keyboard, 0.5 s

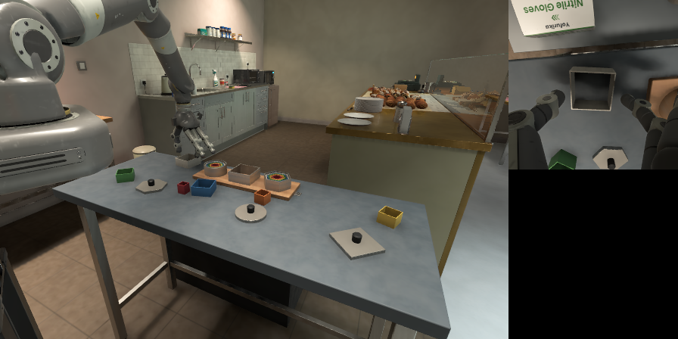R -291 356 1093, 0 100 0, 83 0 -56, 90, tips 0 -58 176, 30 125 157, 0 55 179, -30 125 157. Base. Camera 1271, 0 38 93, 100 0 0

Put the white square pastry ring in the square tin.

> a1 f5 w2 x1 thumb 0 1 0 middle 0 -2 0
